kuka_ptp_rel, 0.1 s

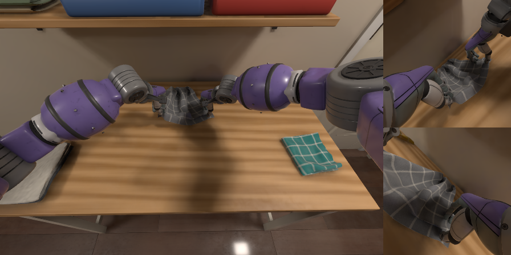R joints 107 21 -117 67 61 -29 51, 649 -65 816, 2 1 -100, 94 35 2, 28, tips 14 25 124, 21 69 125, 4 67 125, -13 68 121. L joints 77 38 -59 101 36 -71 43, 574 115 893, 2 0 -100, -98 20 -2, 0, tips 15 -41 124, 22 -52 126, 5 -48 124, -13 -47 122. Torso joints 438. Base. Head 0 52. Camera 158 0 1315, 62 0 -78, 0 -100 0

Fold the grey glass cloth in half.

R: GRIP(19.7)
R: SET_index({index_x 0.0, index_y -1.5, index_z 0.0})
R: SET_middle({middle_x 0.0, middle_y -2.2, middle_z 0.0})
R: SET_ring({ring_x 0.0, ring_y -2.3, ring_z 0.0})
